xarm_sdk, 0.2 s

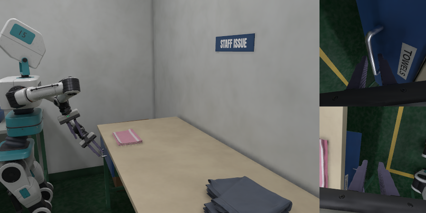R 351 -95 901, 34 0 -94, -94 0 -34, 28. L 504 115 675, 57 -47 -68, 77 0 64, 27. Base. Camera 306 -1814 1441, 33 92 -21, 94 -34 -2
right.set_servo_cartesian([351.0, -95.5, 901.4, -160.0, -0.1, -90.0])
right.set_gripper_position(185)
left.set_servo_cartesian([504.1, 114.6, 675.2, 136.8, 21.1, 71.4])
left.set_gripper_position(180)
base.move(0.0, 0.0, 0.0)

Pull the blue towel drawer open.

right.set_servo_cartesian([351.0, -95.4, 901.2, -160.0, -0.1, -90.0])
left.set_servo_cartesian([504.1, 114.6, 675.5, 136.8, 21.1, 71.4])
left.set_gripper_position(147)
base.move(0.2, 0.0, 0.0)
